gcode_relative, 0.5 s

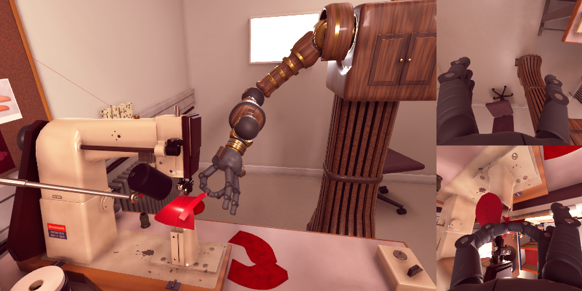R 577 -592 956, 66 -39 -65, 50 87 -1, 0, tips 0 -12 129, 23 78 145, 0 4 131, -23 78 145. L 437 369 1233, 0 0 -100, 0 -100 0, 126, tips 0 76 145, 23 -74 147, 0 -74 147, -23 -74 147. Camera 1100 -435 1326, -90 -21 -38, -21 98 -4

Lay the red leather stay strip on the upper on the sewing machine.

T1 G91 G1 X-11.2 Y-30.6 Z-7.5 A1.1 B1.2 C8.9 S0.2
T2 G91 G1 X-1.3 Y0.3 Z0.0 A0.0 B0.0 C0.1 S126.1
